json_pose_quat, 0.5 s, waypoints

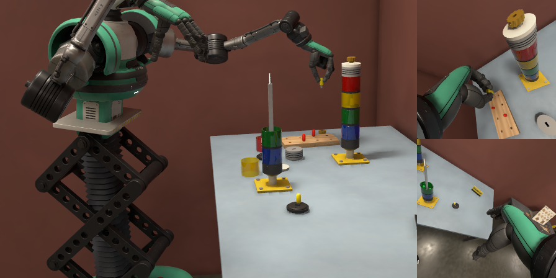R 379 -400 426, 0 0 -100, 100 0 0, 96, tips 15 -12 123, 21 106 124, 4 106 125, -13 107 122, -28 104 102. L 668 285 252, 0 0 -100, -93 -36 0, 5, tips 16 -35 124, 24 -54 125, 7 -55 125, -10 -42 57, -22 -42 51. Base. Camera 751 -1613 580, -24 93 -27, 97 23 -6
{"right": {"position": [0.379, -0.400, 0.426], "rotation": [0.002, -0.707, -0.708, -0.002], "gripper": 0.096, "thumb": [0.015, -0.012, 0.123], "index": [0.021, 0.106, 0.124], "middle": [0.004, 0.106, 0.125], "ring": [-0.013, 0.107, 0.122], "little": [-0.028, 0.104, 0.102]}, "left": {"position": [0.668, 0.285, 0.252], "rotation": [0.001, -0.826, 0.564, -0.001], "gripper": 0.005, "thumb": [0.016, -0.035, 0.124], "index": [0.024, -0.054, 0.125], "middle": [0.007, -0.055, 0.125], "ring": [-0.010, -0.042, 0.057], "little": [-0.022, -0.042, 0.051]}, "base": [0.000, 0.000, 0.000]}

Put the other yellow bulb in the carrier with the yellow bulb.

{"left": {"position": [0.662, 0.268, 0.287], "rotation": [-0.001, -0.825, 0.565, 0.001], "gripper": 0.000, "thumb": [0.016, -0.043, 0.121], "index": [0.023, -0.050, 0.124], "middle": [0.006, -0.051, 0.123], "ring": [-0.011, -0.043, 0.056], "little": [-0.021, -0.042, 0.051]}}
